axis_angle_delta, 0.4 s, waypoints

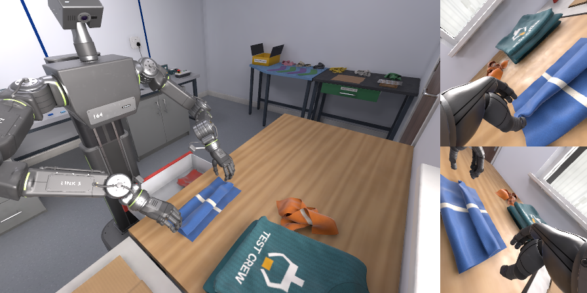R 554 -105 849, 13 9 -99, 85 51 16, 42, tips 12 12 104, 18 67 105, 4 67 105, -11 67 102, -23 69 92. L 541 171 853, 1 0 -100, -100 2 -1, 38, tips 13 -15 104, 18 -65 105, 4 -66 105, -10 -66 102, -23 -68 92. Base. Camera 964 -322 1412, -55 64 -54, 77 64 -3

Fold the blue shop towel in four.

right position: -0.2 4.2 -1.0; rotation: -0.11 0.25 -0.96 14.8; gripper: 3.8; thumb: 0.0 0.1 0.0; index: 0.0 -0.2 0.0; middle: 0.0 -0.2 0.0; ring: 0.0 -0.1 0.0; little: 0.0 -0.1 0.0
left position: 0.2 -0.8 -1.4; rotation: 0.02 -0.29 -0.96 1.9; gripper: 3.7; thumb: 0.0 0.1 0.0; index: 0.0 0.2 0.0; middle: 0.0 0.3 0.0; ring: 0.0 0.1 0.0; little: 0.0 0.2 0.0
base: 0.0 0.0 0.0
